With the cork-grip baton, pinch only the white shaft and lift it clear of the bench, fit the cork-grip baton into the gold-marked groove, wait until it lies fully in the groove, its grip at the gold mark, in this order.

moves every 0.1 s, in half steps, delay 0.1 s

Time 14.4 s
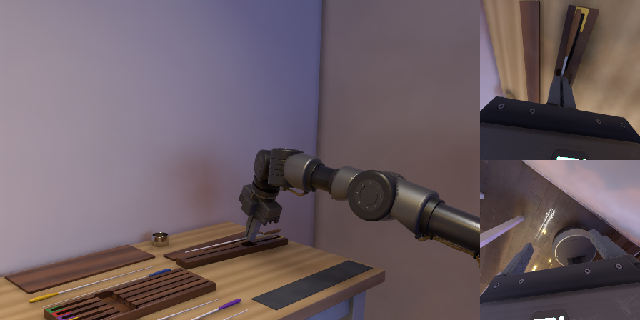C510 R689611561500600500600500498110e736525513 L507609584476592531556539427002e570561510

L498520500e505494505
L500518500e507490504
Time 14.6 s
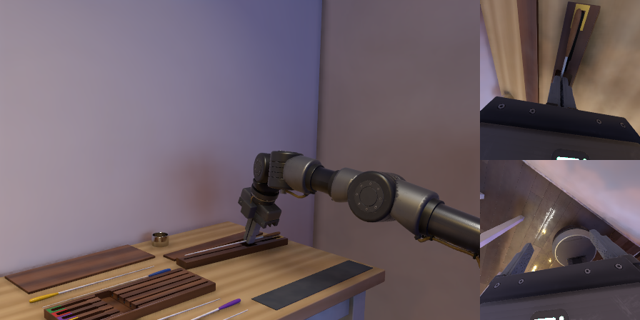C510 R689611561500600500600500498110e736525513 L506610584476592531556539427002e570561510

L500514500e506492507
L500512500e505494505
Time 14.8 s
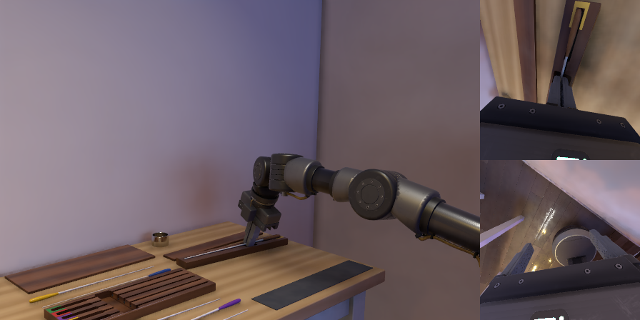C510 R689611561500600500600500498110e736525513 L506612584476592531556539427002e571560510

L500510500
L500506500
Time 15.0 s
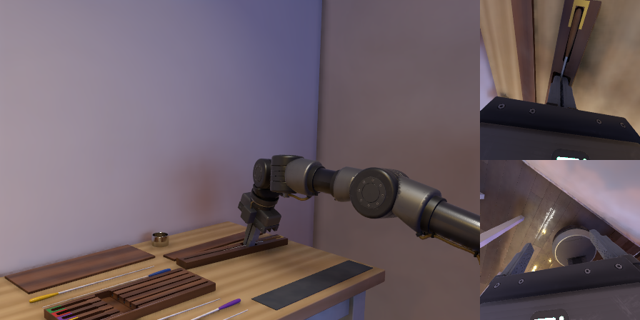C510 R689611561500600500600500498110e736525513 L506613584476592531556539427002e571560510

L501502498
hold
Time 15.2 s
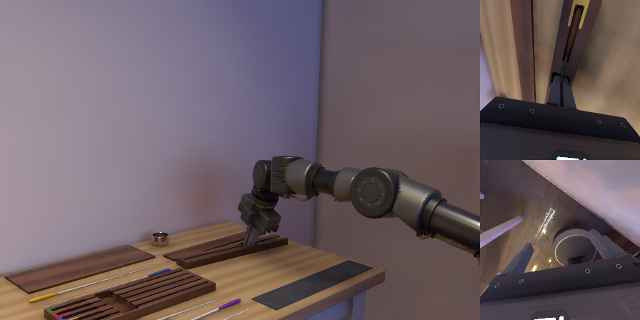C510 R689611561500600500600500498110e736525513 L506613584476592531556539427002e571560511

hold
hold
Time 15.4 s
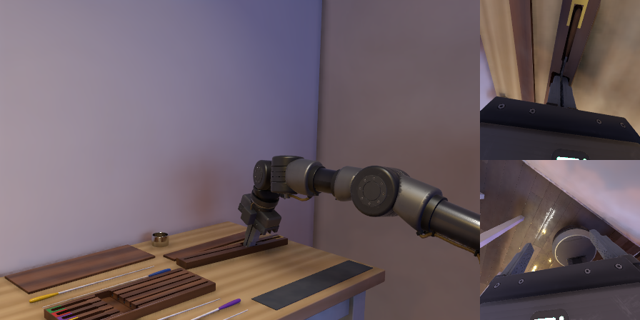C510 R689611561500600500600500498110e736525513 L506613584476592531556539427002e571559510

L500500500500500500514
L500500500500500500506
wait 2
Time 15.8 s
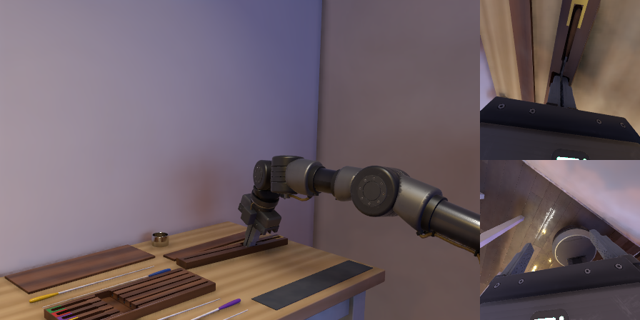C510 R689611561500600500600500498110e736525513 L506613584476592531556539427007e571559510

hold
L500498500
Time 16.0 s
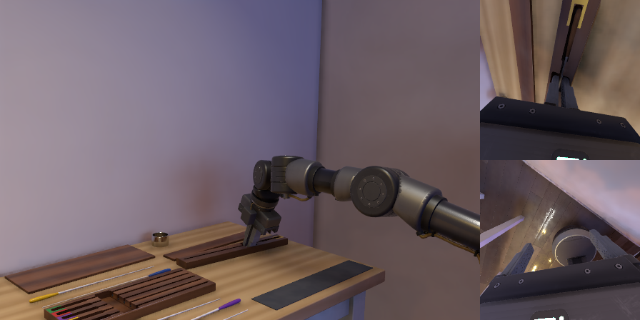C510 R689611561500600500600500498110e736525513 L506613584476592531556539427007e571559510

hold
hold
L502494500
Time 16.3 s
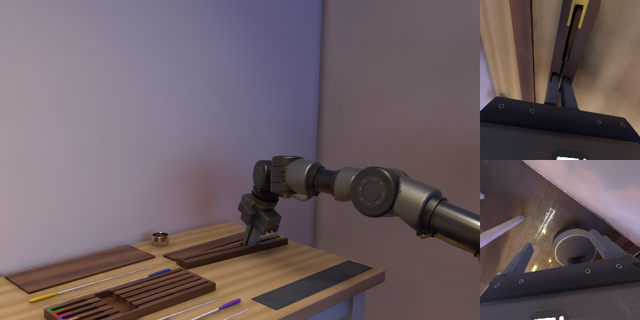C510 R689611561500600500600500498110e736525513 L506613584476592531556539427007e571559510

L505484495
L510468491
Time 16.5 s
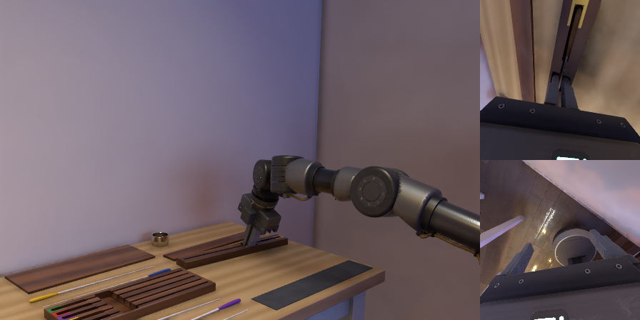C510 R689611561500600500600500498110e736525513 L507612583476592531556539427007e571558510

L513450484
L517436479
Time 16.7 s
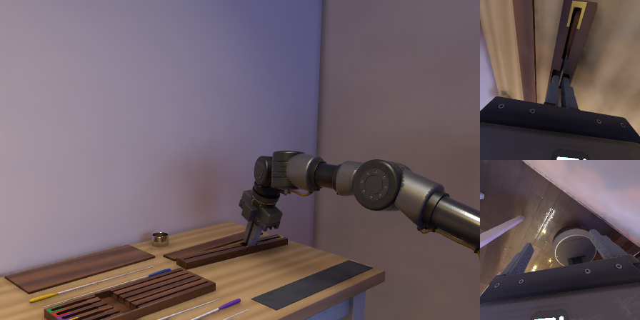C510 R689611561500600500600500498110e736525513 L508608582476592531556539427007e573553510

L520424474
L522416474500498500540
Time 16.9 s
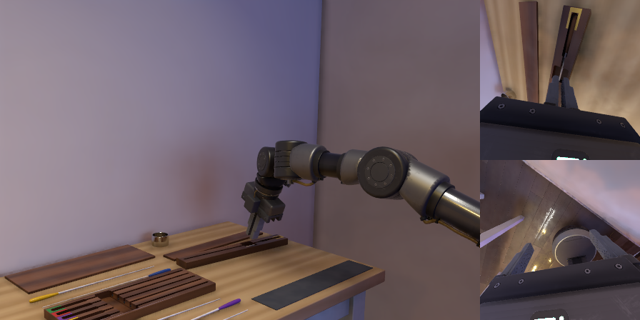C510 R689611561500600500600500498110e736525513 L510599579476592531556539427007e575546508

L522412472498498500540
L518420475498500500540
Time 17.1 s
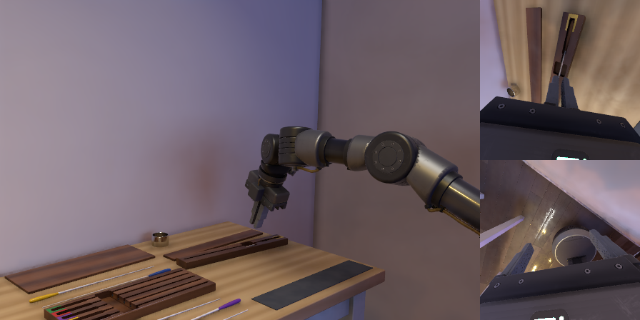C510 R689611561500600500600500498110e736525513 L511593577476592531557539428011e578539506

L516434481498500500540
L509458487500500500540
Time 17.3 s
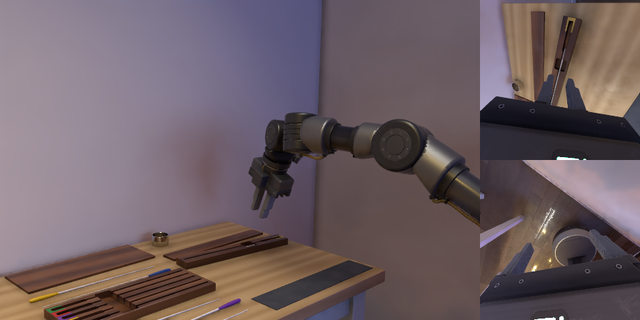C510 R689611561500600500600500498110e736525513 L513586575476592531556539427039e579535504

L505478495500500500540
L501494498500500500540
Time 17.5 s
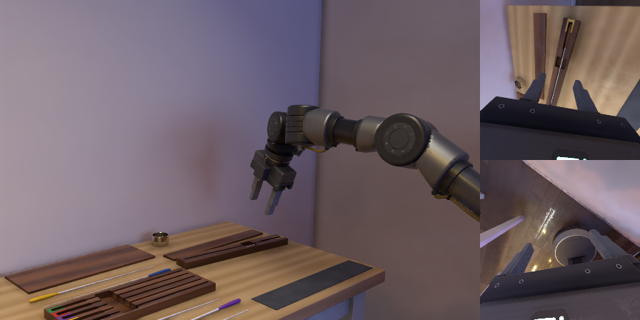C510 R689611561500600500600500498110e736525513 L514583574475592531557539428068e580533503

L500500500500500500540
L500500500500500500527
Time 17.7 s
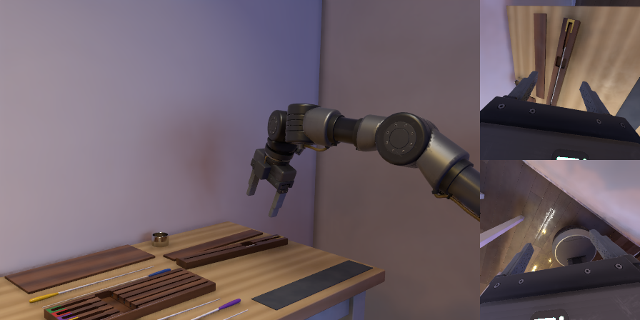C510 R689611561500600500600500498110e736525513 L513583574475592531557539428097e580533503

hold
hold
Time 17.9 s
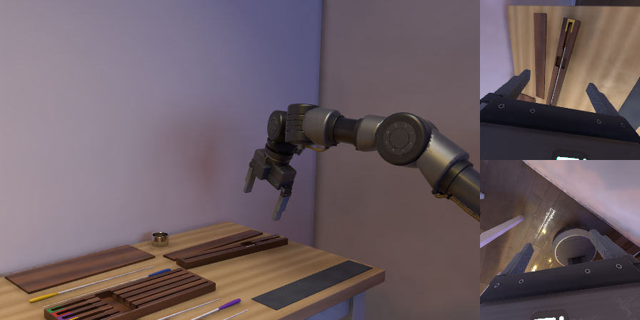C510 R689611561500600500600500498110e736525513 L514583574476592531557539427110e580533503

hold
hold
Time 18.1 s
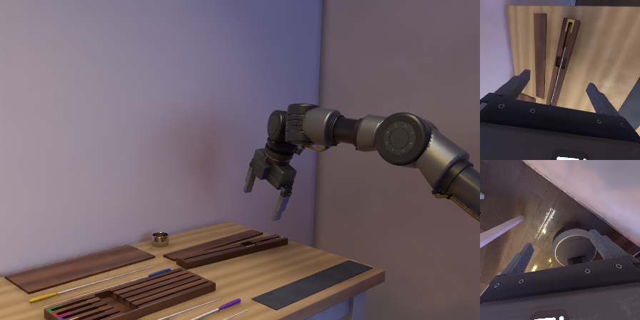C510 R689611561500600500600500498110e736525513 L514583574476592531557539427110e580533503

hold
hold
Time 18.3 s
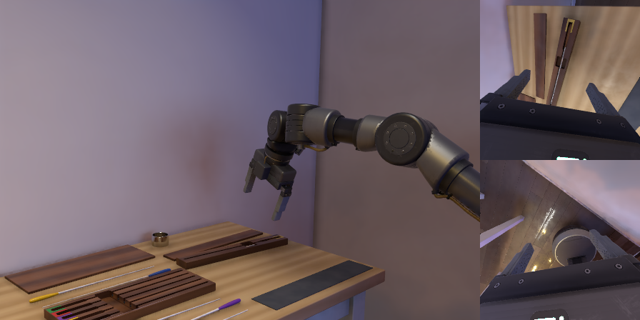C510 R689611561500600500600500498110e736525513 L513583575476592531557539427110e580533503

hold
hold
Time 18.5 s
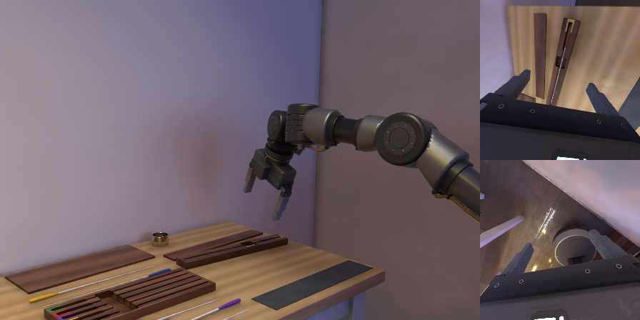C510 R689611561500600500600500498110e736525513 L513583575476592531557539427110e580533503

hold
hold
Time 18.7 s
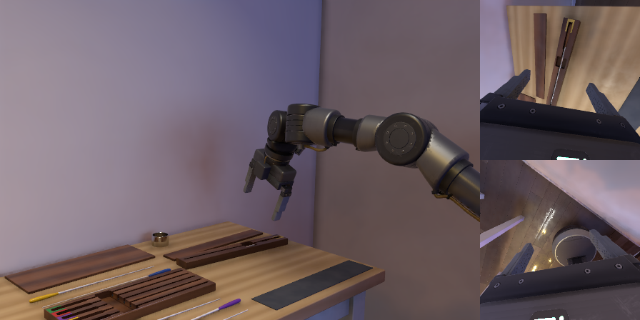C510 R689611561500600500600500498110e736525513 L513583575476592531557539427110e580533503

hold
hold
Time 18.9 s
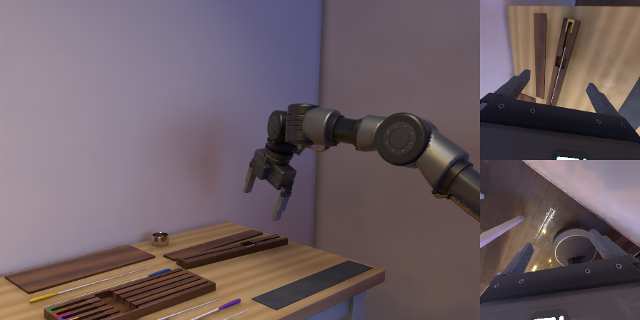C510 R689611561500600500600500498110e736525513 L513583575476592531557539427110e580533503

hold
hold
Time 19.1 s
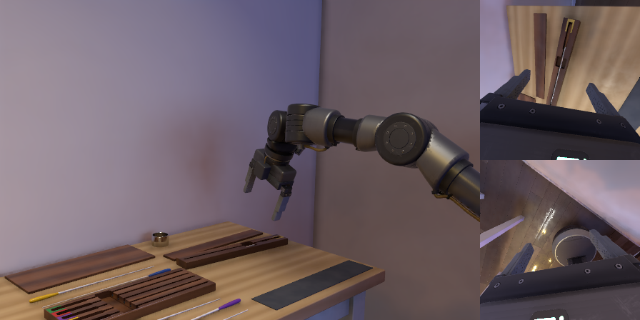C510 R689611561500600500600500498110e736525513 L513583575476592531557539427110e580533503

done
